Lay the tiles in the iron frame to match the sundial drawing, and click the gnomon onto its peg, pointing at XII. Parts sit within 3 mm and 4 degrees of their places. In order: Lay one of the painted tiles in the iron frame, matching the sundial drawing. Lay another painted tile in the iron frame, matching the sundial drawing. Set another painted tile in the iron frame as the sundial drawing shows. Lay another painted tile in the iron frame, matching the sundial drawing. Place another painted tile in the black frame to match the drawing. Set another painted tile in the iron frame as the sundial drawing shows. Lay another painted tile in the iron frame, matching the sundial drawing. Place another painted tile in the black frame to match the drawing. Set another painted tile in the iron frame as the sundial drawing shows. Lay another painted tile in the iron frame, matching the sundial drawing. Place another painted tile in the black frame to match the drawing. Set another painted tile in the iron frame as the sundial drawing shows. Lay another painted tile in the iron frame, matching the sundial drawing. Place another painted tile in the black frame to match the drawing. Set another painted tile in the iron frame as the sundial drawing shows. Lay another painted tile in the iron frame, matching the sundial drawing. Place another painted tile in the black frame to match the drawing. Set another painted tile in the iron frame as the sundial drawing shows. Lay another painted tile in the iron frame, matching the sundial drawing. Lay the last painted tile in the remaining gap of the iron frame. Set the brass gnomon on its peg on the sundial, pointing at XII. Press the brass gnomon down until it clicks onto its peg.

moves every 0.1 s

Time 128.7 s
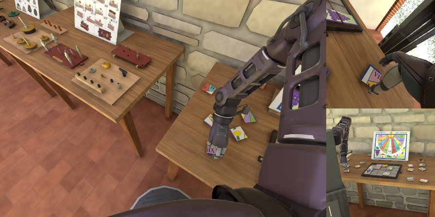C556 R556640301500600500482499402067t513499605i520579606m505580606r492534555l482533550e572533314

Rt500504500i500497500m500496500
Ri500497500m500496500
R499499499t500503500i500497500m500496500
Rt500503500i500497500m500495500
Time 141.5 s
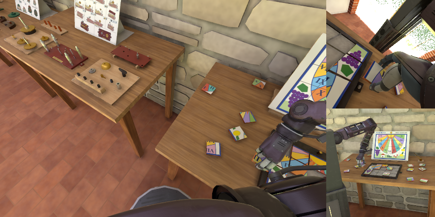C556 R592634285499600501436500423052t514506604i520570605m505571606r491536548l482535544e615539265

R514499479499479499500
R513499480500480500500
R511500482500482500500t500509500
R509500485500484500500
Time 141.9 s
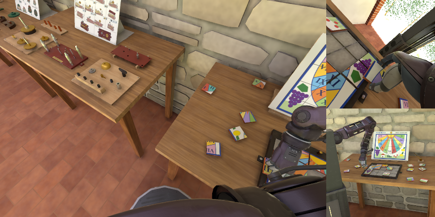C556 R597634278500600500458500409052t514506604i520570605m505570606r491536548l482535544e614535265

R507499489500488499500
R504499493500492499500
R502499496
R500500498499498500500
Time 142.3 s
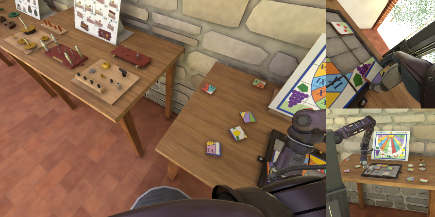C556 R599634275500600500467500406052t514506604i520570605m505571606r491536548l482535544e614534266

Rt499508500i500495500
R499500500500500500500
hold
hold
hold
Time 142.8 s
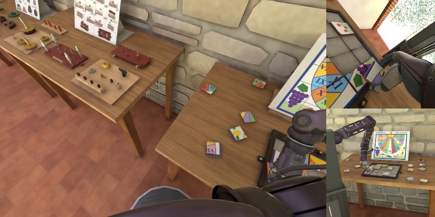C556 R599634275500600500467500406052t513505604i520570605m505571606r491536548l482535544e614534266

B500495497
B500485491
B501474483
B501464477
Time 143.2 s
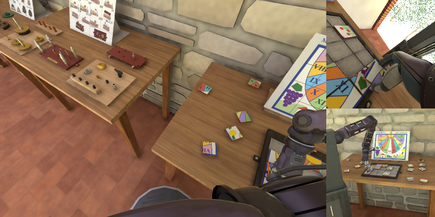C556 R600633275500600500467500406052t513505604i520570605m505571606r491536548l482535544e616534266

B501456472
B501449468
B501445466
B501444465
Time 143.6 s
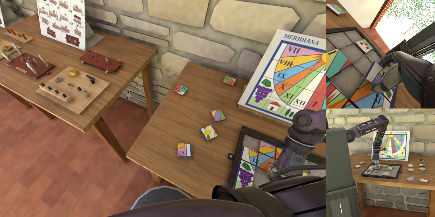C556 R600634275500600500467500406052t513505604i520570605m505571606r491536548l482535544e618534265

B500444465
B500448467
B501452470
B501459474
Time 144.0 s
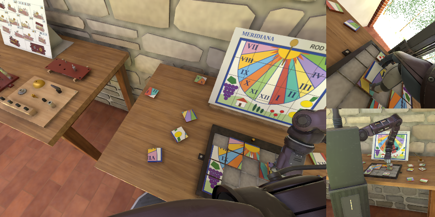C556 R599634275500600500467500406052t513505604i520570605m505571606r491536548l482535544e613534266

B501468479
B501479486
Rt501509500 B501490494
hold
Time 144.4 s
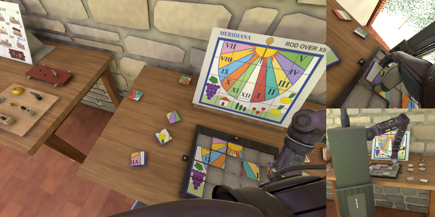C556 R598634275500600500467500406052t513506604i520570605m505571606r491536548l482535544e613534265

hold
hold
hold
R500503500
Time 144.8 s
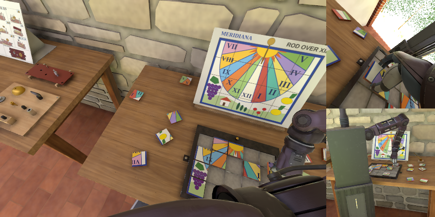C556 R599634275500600500467500406052t513506604i520570605m505571606r491536548l482535544e614534266

R498505500
R497508499
R497510499
R498510499
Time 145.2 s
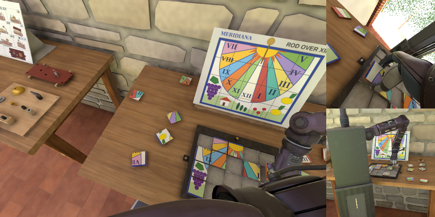C556 R599637275500600500467500406052t513506604i520570605m505571606r491536548l482535544e615537266

R499508500
hold
R499501500
hold
hold
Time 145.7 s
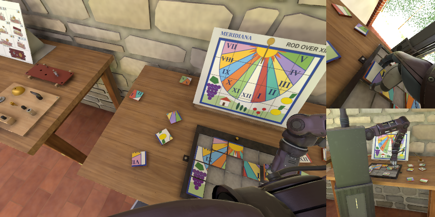C556 R599639274500600500467500406052t513506604i520570605m505571606r491536548l482535544e615539266

R498504499501500502500
R497509498501501504500
R497511498501501505500
R497509498
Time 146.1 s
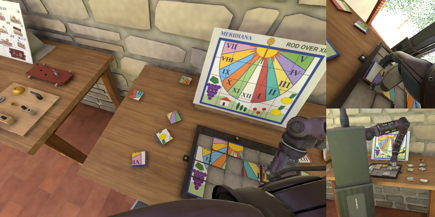C556 R598642274496600501466500406052t513506604i520570605m505571606r491536548l482535544e615541265

R498506499
hold
R500501500
R501500500
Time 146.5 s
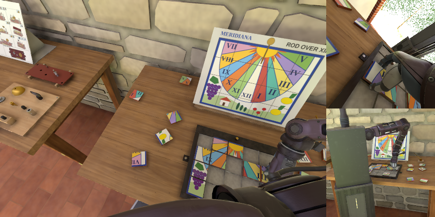C556 R598643274495600501466500406052t513506604i520570605m505571606r491536548l482535544e616543265

hold
hold
hold
Rt500504500i500498500m500498499
Rt501500500i500499500m500499500
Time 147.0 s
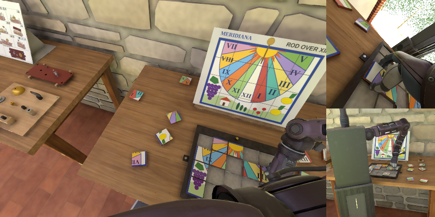C556 R598643274495600501466500406053t513505604i520570605m505571605r491536548l482535544e616543265

Rt500498500i500502500m500502500
Rt500496500i500504500m500505500
Rt499495500i500508500m500507500r500500501l500500501
Rt499497500i500506500r500498503l501498502
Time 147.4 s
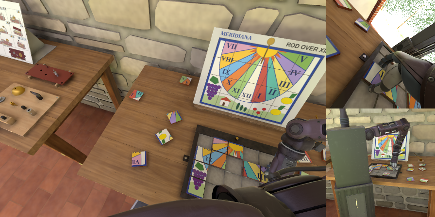C556 R598643274495600501466500406060t513502604i520574605m505575605r491536549l482535544e616543265

Ri500503500m500503500r500499503l500499502
Rt500501500r500497503l501498503
R499497500t500501500r500498503
R499493500r500499503l501499502
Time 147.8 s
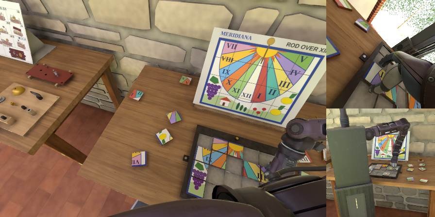C556 R598643274495600501466500406064t513501604i520578605m505578605r491533552l482533547e616543265

R499490500
R499490500500500501500l500500501
R499492500r500501501l500500501
Rl500500501
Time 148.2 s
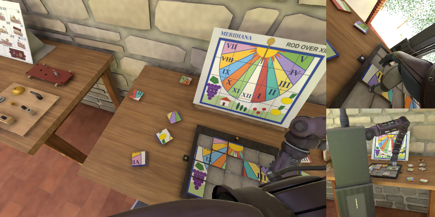C556 R598640274494600501466499406064t513501604i520578605m505578605r491533555l482532549e615539265

Rl500500501
Rr500500501
hold
R498499500t500495500i500505500m500505500
R493496503500502499500
R486492507500505498500
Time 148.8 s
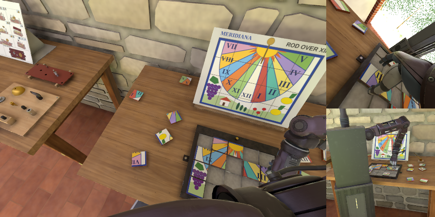C556 R597639274495600502465500406073t513497604i520582605m505582605r492534556l482532550e615539265

R475489512500509498500t500498500
R465488517499513498500
R455489523499517498500
R449491527499520497500
